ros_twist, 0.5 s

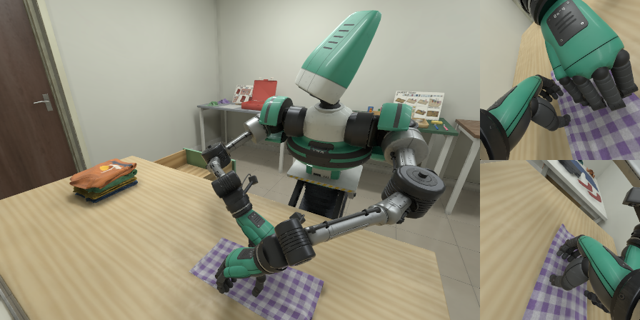R 518 -27 814, -1 3 -100, 5 100 3, 45, tips 15 17 125, 21 77 125, 4 77 125, -13 77 122, -28 79 110. L 625 -24 812, 0 -2 -100, -7 100 -2, 45, tips 15 -17 124, 21 -77 125, 4 -77 125, -13 -77 121, -28 -79 109. Base. Camera 940 172 1286, -78 -50 -38, -54 84 -1

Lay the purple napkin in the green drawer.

right_twist: {linear: {x: -0.001, y: 0.002, z: -0.030}, angular: {x: -0.02, y: 0.00, z: 0.00}}
right_gripper: {position: 0.045}
right_thumb: {thumb_x: 0.000, thumb_y: 0.000, thumb_z: 0.000}
right_index: {index_x: 0.000, index_y: 0.000, index_z: 0.000}
right_middle: {middle_x: 0.000, middle_y: 0.000, middle_z: 0.000}
right_ring: {ring_x: 0.000, ring_y: 0.000, ring_z: 0.000}
right_little: {little_x: 0.000, little_y: 0.000, little_z: 0.000}
left_twist: {linear: {x: 0.002, y: 0.004, z: -0.029}, angular: {x: 0.00, y: 0.00, z: 0.00}}
left_gripper: {position: 0.046}
left_thumb: {thumb_x: 0.000, thumb_y: 0.000, thumb_z: 0.000}
left_index: {index_x: 0.000, index_y: 0.000, index_z: 0.000}
left_middle: {middle_x: 0.000, middle_y: 0.000, middle_z: 0.000}
left_ring: {ring_x: 0.000, ring_y: 0.000, ring_z: 0.000}
left_little: {little_x: 0.000, little_y: 0.000, little_z: 0.000}
cmd_vel: {linear: {x: 0.000, y: 0.000}, angular: {z: 0.000}}
